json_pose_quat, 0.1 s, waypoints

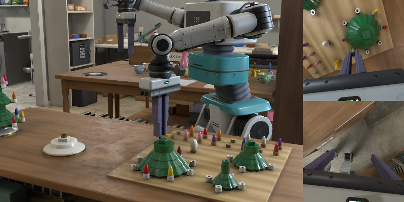R 404 -176 1032, 0 0 -100, 0 -100 0, 128. L 512 454 853, -1 -1 -100, 91 41 -1, 12. Base. Camera 955 1465 1203, -37 -90 -23, -92 38 0
{"right": {"position": [0.404, -0.176, 1.032], "rotation": [0.000, -1.000, 0.001, 0.000], "gripper": 0.128}, "left": {"position": [0.512, 0.454, 0.853], "rotation": [0.001, -0.544, -0.839, 0.004], "gripper": 0.012}, "base": [0.000, 0.000, 0.000]}

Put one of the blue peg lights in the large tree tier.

{"right": {"rotation": [0.001, -1.000, 0.001, 0.000]}, "left": {"position": [0.561, 0.456, 0.842], "rotation": [0.001, -0.496, -0.868, 0.000], "gripper": 0.009}}
